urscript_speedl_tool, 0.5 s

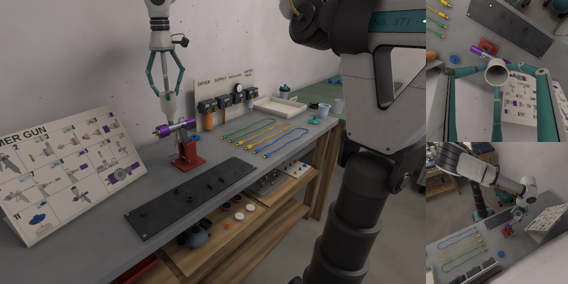R -163 216 782, 0 100 0, -76 0 -66, 52, tips 0 -32 199, 28 15 199, -28 16 199. Base. Camera 530, -1 46 89, 100 2 0

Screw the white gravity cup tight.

speedl(in_tool([-0.001, -0.002, 0.000, 0.01, -0.01, -1.35]), a=5)
rq_move(169)
set_thumb([0.000, -0.023, 0.003])
set_index([0.026, 0.014, 0.003])
set_middle([-0.026, 0.013, 0.004])
set_base([0.000, 0.000, 0.000])
